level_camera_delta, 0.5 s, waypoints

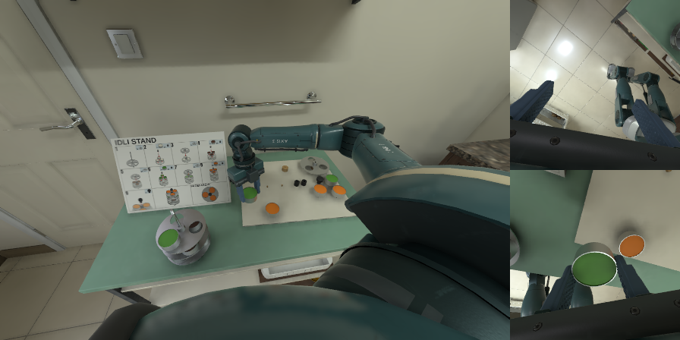R -18 453 389, 11 98 -14, 79 0 61, 54. L -471 95 -106, 0 100 0, 83 0 56, 110. Base. Head -34 41. Camera 597, 0 66 75, 100 0 0

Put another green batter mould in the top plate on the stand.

R312472438500489500490 L500500500 E500500
